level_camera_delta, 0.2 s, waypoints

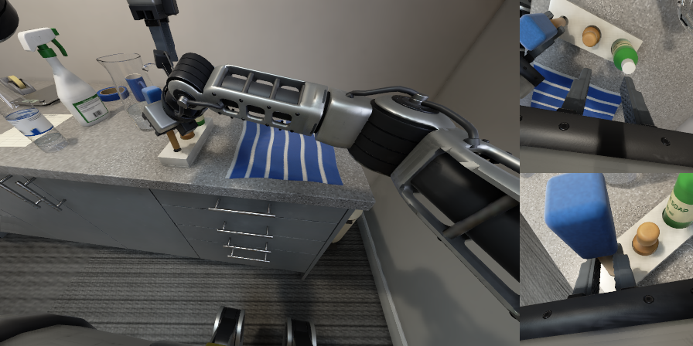R -228 229 380, -61 64 46, 61 1 79, 16. L -215 107 484, 1 100 1, -9 -1 100, 37. Base. Head 8 46. Camera 631, 0 72 69, 100 0 0

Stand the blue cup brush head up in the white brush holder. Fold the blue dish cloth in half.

R499506501500500500484 B500500500
